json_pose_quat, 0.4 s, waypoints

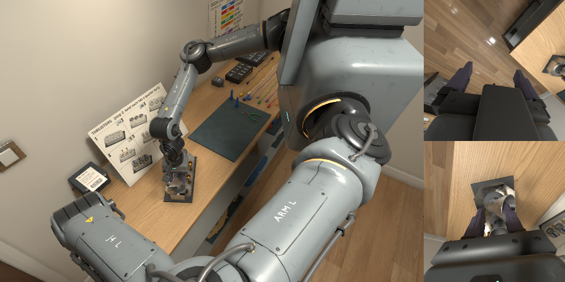R 426 -17 103, 1 -1 -100, 100 3 1, 44. L 481 374 269, 0 0 -100, 0 -100 0, 94. Base. Camera 249 529 951, 5 -67 -74, -100 -7 0
{"right": {"position": [0.426, -0.017, 0.103], "rotation": [0.005, 0.695, 0.719, 0.000], "gripper": 0.044}, "left": {"position": [0.481, 0.374, 0.269], "rotation": [0.000, 1.000, 0.000, 0.000], "gripper": 0.094}, "base": [0.000, 0.000, 0.000]}

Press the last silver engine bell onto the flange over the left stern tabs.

{"right": {"position": [0.428, -0.016, 0.114], "rotation": [0.004, 0.695, 0.719, 0.000], "gripper": 0.066}, "left": {"position": [0.480, 0.374, 0.269]}}
